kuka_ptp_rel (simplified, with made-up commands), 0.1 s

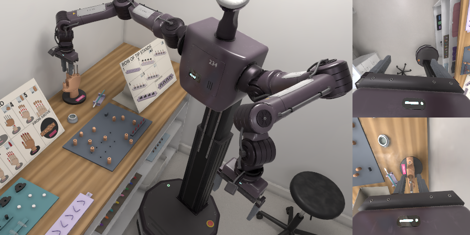R joints 59 90 -82 60 -70 11 -134, 303 -703 1039, 0 -1 -100, 27 -96 1, 30. L joints -21 137 18 92 -77 43 114, 473 410 1325, 0 0 -100, 0 -100 0, 110. Torso joints 920. Base. Camera 1032 569 2064, -60 -44 -66, -69 71 15

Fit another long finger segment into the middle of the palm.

R: PTP_REL {A1 1.18, A2 0.95, A3 1.72, A4 0.95, A5 -2.67, A6 -1.21, A7 -0.34}
L: PTP_REL {A1 -0.05, A2 0.04, A3 0.02, A4 -0.04, A5 0.01, A6 0.02, A7 0.01}
